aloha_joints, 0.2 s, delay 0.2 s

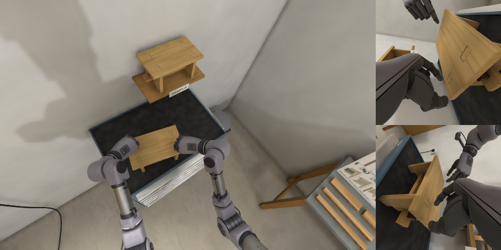R joints 33 -4 100 30 -84 -81, 661 -152 174, 67 -4 -74, 17 98 11, 22, tips 15 21 124, 23 72 125, 5 43 74, -11 40 65, -27 38 59. L joints 50 -10 68 30 -72 -90, 753 81 174, 67 -2 -75, -8 99 -10, 22, tips 15 -21 124, 23 -72 125, 5 -43 73, -11 -40 65, -27 -38 59. Torso joints 568. Base. Camera 389 44 1001, 37 -29 -88, -42 -90 11
[0.870, -0.167, 1.181, 0.523, -1.262, -1.570, 0.23, 0.015, -0.021, 0.124, 0.023, -0.072, 0.125, 0.005, -0.043, 0.073, -0.011, -0.040, 0.065, -0.027, -0.038, 0.059, 0.571, -0.076, 1.738, 0.523, -1.459, -1.419, 0.23, 0.015, 0.021, 0.124, 0.023, 0.072, 0.125, 0.005, 0.043, 0.074, -0.011, 0.040, 0.065, -0.027, 0.038, 0.059, 0.568, 0.000, 0.000, 0.000]

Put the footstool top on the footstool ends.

[0.903, -0.131, 1.154, 0.597, -1.375, -1.476, 0.27, 0.015, -0.018, 0.124, 0.023, -0.075, 0.125, 0.005, -0.043, 0.074, -0.011, -0.040, 0.066, -0.027, -0.038, 0.060, 0.688, -0.017, 1.564, 0.641, -1.510, -1.339, 0.27, 0.015, 0.018, 0.124, 0.023, 0.075, 0.125, 0.005, 0.043, 0.074, -0.011, 0.040, 0.066, -0.027, 0.038, 0.059, 0.568, 0.000, 0.000, 0.000]
